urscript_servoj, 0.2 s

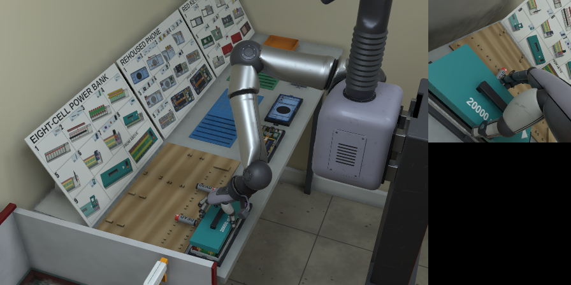R joints 103 -7 53 119 51 76 -41, 335 110 54, 0 0 -100, 100 0 0, 72, tips 13 -2 104, 20 83 105, 5 83 105, -8 36 47. Torso joints 827. Base. Camera -64 1010 1065, 33 -72 -61, -92 -40 -1
servoj([1.7908, -0.1178, 0.9310, 2.0836, 0.8977, 1.3289, -0.7131])
rq_move(28)
set_thumb([0.013, -0.002, 0.104])
set_index([0.020, 0.083, 0.105])
set_middle([0.005, 0.083, 0.105])
set_ring([-0.008, 0.036, 0.047])
set_torso([0.827])
set_base([0.000, 0.000, 0.0000])

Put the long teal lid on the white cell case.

servoj([1.7914, -0.1238, 0.9287, 2.0861, 0.8919, 1.3363, -0.7072])
rq_move(74)
set_thumb([0.015, 0.038, 0.099])
set_index([0.019, 0.061, 0.106])
set_middle([0.005, 0.063, 0.104])
